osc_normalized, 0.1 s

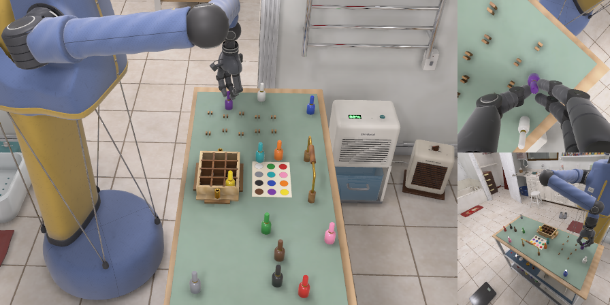R 554 218 84, 0 1 -100, -77 64 1, 8, tips 0 -16 177, 15 15 179, -15 14 178. Base. Camera 1113 -1448 1309, -24 71 -66, 95 32 0

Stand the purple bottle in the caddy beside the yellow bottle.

[0.000, 0.000, 0.000, 0.000, 0.000, 0.000, 1.00, 0.000, 0.020, -0.006, 0.000, -0.014, -0.006, 0.000, -0.012, -0.001, 0.000, 0.000, 0.000]
